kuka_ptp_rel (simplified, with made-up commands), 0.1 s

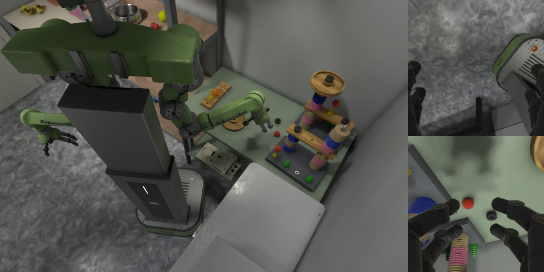R joints 71 -24 29 107 149 111 38, 221 -539 894, 20 -31 -93, 82 58 -1, 37, tips 18 -27 147, 18 27 147, -18 26 147, -18 -26 147. L joints 102 -18 29 95 130 134 148, 11 508 842, 0 0 -100, 51 -86 0, 126, tips 18 74 147, 18 -74 147, -18 -74 147, -18 74 147. Torso joints 777. Base. Camera -546 -357 1942, 53 9 -84, 12 -99 -3

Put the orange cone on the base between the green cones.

R: PTP_REL {A1 -4.06, A2 0.36, A3 -0.03, A4 -0.66, A5 -1.31, A6 0.77, A7 1.56}
R: GRIP(37.0)
